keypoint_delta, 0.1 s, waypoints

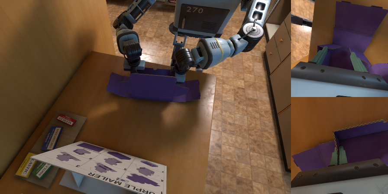R -55 736 660, 1 100 9, 100 0 -10, 2. L 177 687 596, 3 96 29, -11 29 -95, 73. Base. Camera 1544, 1 82 57, 100 -1 0

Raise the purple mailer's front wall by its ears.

R494516451513483569504483570 L500503499500502498501498506 B500500500
